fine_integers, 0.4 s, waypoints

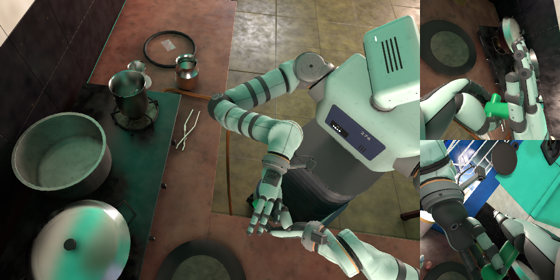R 563 28 278, 47 39 -79, 77 26 58, 24, tips 45 88 62, 22 120 81, 4 129 86. L 534 1 278, -18 -98 3, -63 14 77, 25, tips 10 -22 103, 17 -58 106, 3 -61 107. Camera 796 78 934, -34 -38 -86, -79 61 4
56326,2829,27841,15567,23415,9140,2441,4497,8770,6232,2249,12044,8140,361,12897,8566,53390,127,27821,14054,-6578,4126,2478,996,-2235,10309,1692,-5846,10559,308,-6100,10665

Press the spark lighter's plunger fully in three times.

56323,2851,27241,15639,23227,9412,2503,4597,8770,6232,2262,12081,8147,364,12882,8523,53429,194,27750,14131,-6709,4193,1027,1437,-4487,9535,1718,-4068,10030,357,-4911,10235
